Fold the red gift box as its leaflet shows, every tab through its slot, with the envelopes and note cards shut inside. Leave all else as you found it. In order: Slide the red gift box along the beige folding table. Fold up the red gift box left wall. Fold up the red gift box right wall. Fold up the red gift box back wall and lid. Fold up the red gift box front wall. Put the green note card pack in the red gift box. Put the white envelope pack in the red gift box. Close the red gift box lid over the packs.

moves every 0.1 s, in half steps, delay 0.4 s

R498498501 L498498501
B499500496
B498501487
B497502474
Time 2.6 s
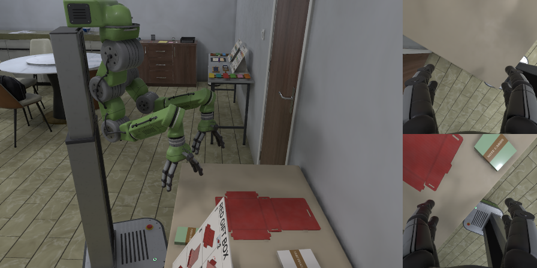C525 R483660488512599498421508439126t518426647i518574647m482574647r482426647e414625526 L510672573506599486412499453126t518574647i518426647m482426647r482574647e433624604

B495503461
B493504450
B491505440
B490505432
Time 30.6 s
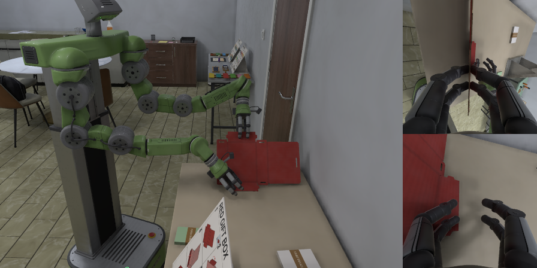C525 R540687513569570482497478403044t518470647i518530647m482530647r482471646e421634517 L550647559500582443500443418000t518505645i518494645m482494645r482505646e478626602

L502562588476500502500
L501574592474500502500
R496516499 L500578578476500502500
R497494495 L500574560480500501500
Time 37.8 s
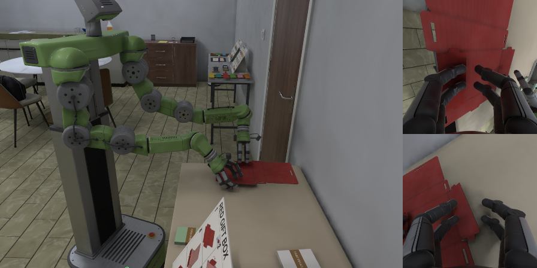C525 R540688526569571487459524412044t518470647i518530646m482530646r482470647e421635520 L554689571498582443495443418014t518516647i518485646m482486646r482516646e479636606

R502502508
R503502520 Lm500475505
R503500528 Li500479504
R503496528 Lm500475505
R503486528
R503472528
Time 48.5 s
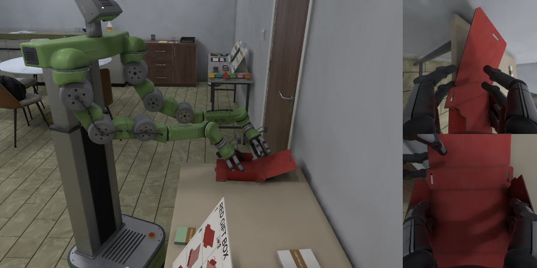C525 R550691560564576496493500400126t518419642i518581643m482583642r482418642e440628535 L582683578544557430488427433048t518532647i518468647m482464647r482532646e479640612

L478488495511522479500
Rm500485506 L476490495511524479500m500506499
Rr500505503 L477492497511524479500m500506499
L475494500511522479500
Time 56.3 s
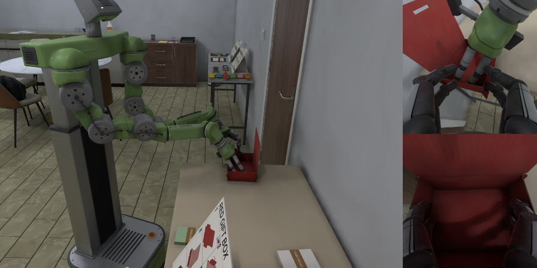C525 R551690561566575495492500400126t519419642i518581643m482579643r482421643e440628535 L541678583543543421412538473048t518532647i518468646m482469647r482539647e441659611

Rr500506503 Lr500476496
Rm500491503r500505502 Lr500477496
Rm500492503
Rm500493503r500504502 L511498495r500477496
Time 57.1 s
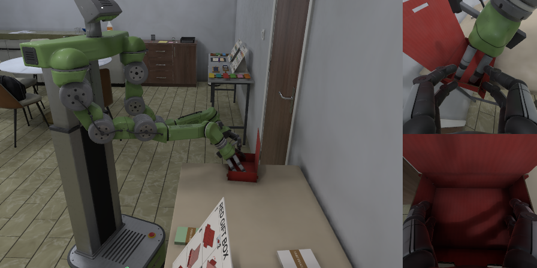C525 R551690560566575495492500400126t518419643i518581643m482578644r482422644e440628535 L542679583542544421411538474048t518532647i518468646m482469647r482533647e442659611

Rm500496502
Rm500497501r500500499
Rr500499500 L501498496
Rm500498501r500499500 L486500495r500478495
R487530497m500499501r500498500 L477500497
R487516497t499493496m500499500 L469502501
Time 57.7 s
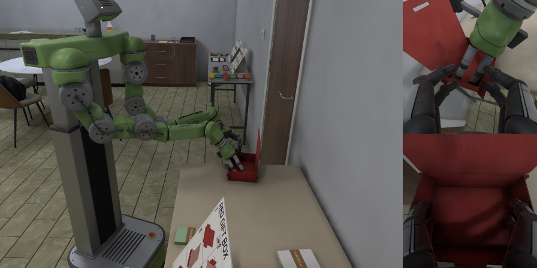C525 R551690560566575494492500400126t519419643i518581643m482578644r482422644e441628535 L543679583542544421411538474048t518532647i518468646m482469647r482532646e443659611

R488506491m500501500r500498499 L470504513r500492498
R491498480m500501499r500499499 L472504529500500498500r500500501
R493494469t499497498m500502499 L481500552r500514504
R495494460t500501501m500502499 L494500569r500517504
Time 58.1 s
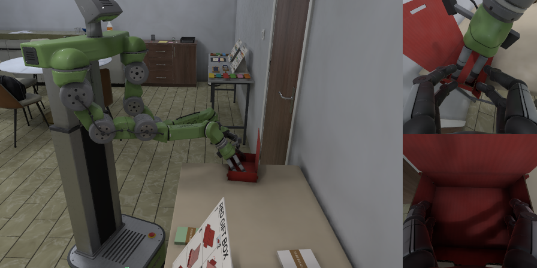C525 R551690560565576495492500400126t519419643i518581643m482577644r482421644e440628535 L539679582543543421412539473048t518532647i518468646m482469647r482518644e439660610

R496498456t500502501m500503499 L501500555r500515502
R496500456t501504502 L502500524
R496500456t501504502
R494498456
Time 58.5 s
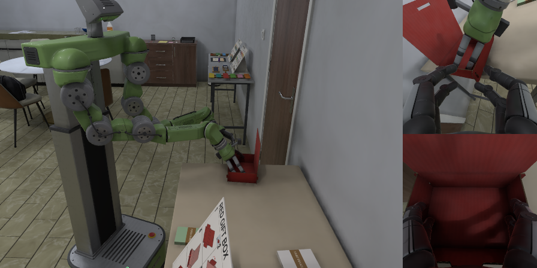C525 R550690556564577495493500400126t518414640i518580643m482579643r482419642e438629533 L535680591544542421412540472048t518532647i518468646m482469647r482520645e436661611

R495498468
hold
R497500497
hold
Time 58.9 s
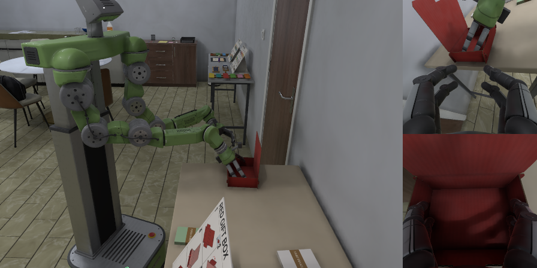C525 R549690546564577496493500400126t518418642i518580643m482581643r482419642e436631528 L536680597544542421412540473048t518532647i518468646m482469647r482532646e438660613

hold
hold
L496498499
L493496497
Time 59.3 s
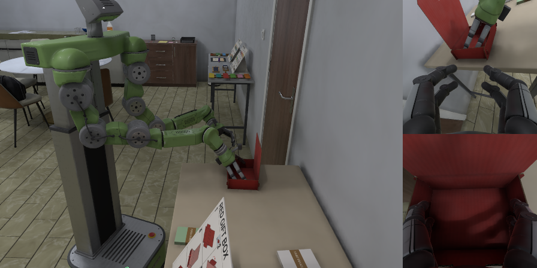C525 R549690544564577496493500400126t519418642i518581643m482581643r482419642e435631526 L535680596544542421412540473048t518532647i518468646m482469647r482532646e438660613

hold
hold
hold
R498496499t500504502i500497502m500495503r500504502
R498492499t500510504i500491504m500489504r500509504
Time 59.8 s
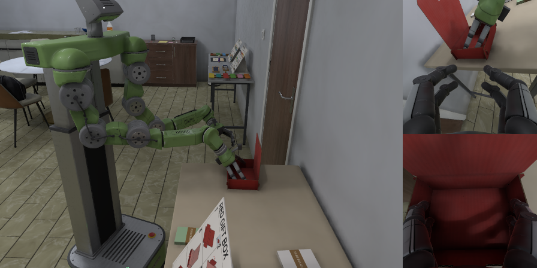C525 R549690543564577496493500400126t519418642i518581643m482581643r482419642e434631526 L535680596544542421412540473048t518532647i518468646m482469647r482532646e438660613

R498482499t500511504i500489504m500487504r500511504
R498470500t500508502i500490502m500489501r500509502
R496456501t500504501i500490501m500489500r500510501
R494444499t500503500i500488500m500490500r500512500
R491432498t500505500i500495500m500495500r500505500
R489422496t500510500i500496500m500497500r500505500
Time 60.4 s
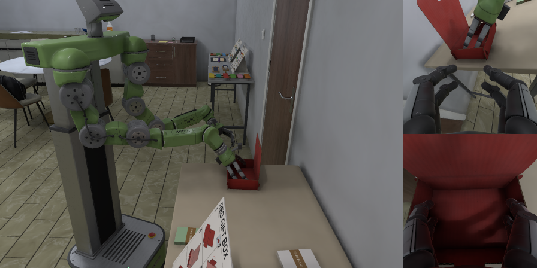C525 R549688543564577496493500400126t519427646i518573646m482572646r482426646e434631526 L535680596544542421412540473048t518532647i518468646m482469647r482532646e438660613

R486412491t500502501i500495501m500493501r500506501
R484404483t500509502i500479501m500479501r500521501
R484396475t500501500i500499500m500501500r500501500
R483394471t500501499i500502499m500504500r500498500
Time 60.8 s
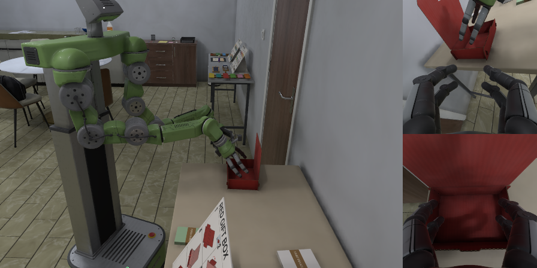C525 R548677543564576496493500400110t519434647i518560647m482559647r482439647e433628526 L535680596544542421412540473048t518532647i518468646m482469647r482532646e438660613

R483394471t500499499i500510499m500511499r500490499
R483394471t500501499i500505499m500505499r500495499
R482392469e513470493 Le502498500
R482392469e517478494
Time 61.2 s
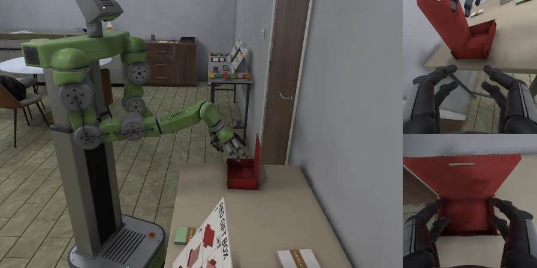C525 R545657540565576496493500400090t519442648i518548648m482547648r482451648e430622524 L535680596544542421412540473048t518532647i518468646m482469647r482532646e438660613

R479400462500502500500e518482490 Le502500500
R472408451e513484485 Le500498500
R461440431e500506473 Le500496500
R450474411500500500500
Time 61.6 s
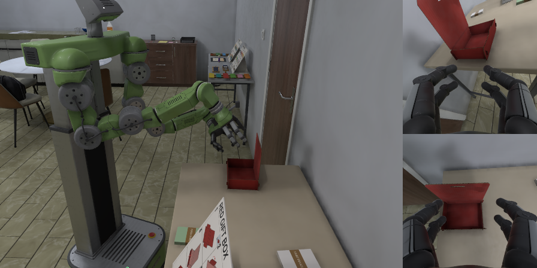C525 R542634534565576496493500400099t519442647i518558647m482558647r482442647e431614522 L535680596544542421412540473048t518532647i518468646m482469647r482532646e438660613

R446496402500500498500
R444502400 L498496499
R444506402500502500500
R444506402 L498498500
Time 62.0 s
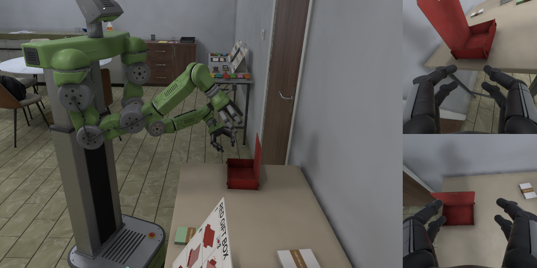C525 R536616524565576495493500400100t519442647i518558647m482558647r482442647e432613519 L535680596544542421412540473048t518532647i518468646m482469647r482532646e438659613

R446506402500502500500
R446506400
R444508400
R444508402500500498500
